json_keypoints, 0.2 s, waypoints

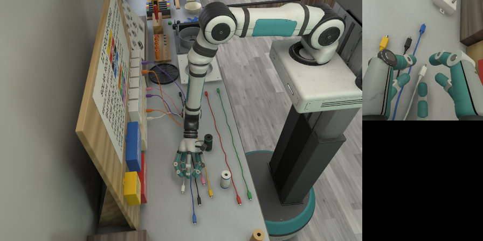R 534 225 77, 14 78 -61, 90 -35 -24, 46, tips 0 -31 146, 30 -10 146, 18 25 146, -18 25 146, -30 -10 146. Base. Camera 561 767 1059, -1 -65 -76, -100 8 -5
{"arm": {"points": [517.3, 131.6, 150.4, 504.3, 236.4, 84.7, 563.5, 213.2, 68.6], "thumb": [0.0, -30.6, 146.2], "index": [29.8, -9.8, 146.5], "middle": [18.4, 25.3, 146.4], "ring": [-17.9, 24.7, 146.5], "little": [-30.0, -10.0, 146.0]}, "base": [0.0, 0.0, 0.000]}

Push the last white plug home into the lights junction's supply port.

{"arm": {"points": [519.1, 132.5, 149.4, 506.2, 237.4, 83.6, 565.5, 214.0, 67.6], "thumb": [0.0, -31.3, 146.2], "index": [29.2, -9.6, 146.7], "middle": [18.4, 25.5, 146.7], "ring": [-17.6, 24.7, 146.7], "little": [-30.3, -10.0, 146.1]}}
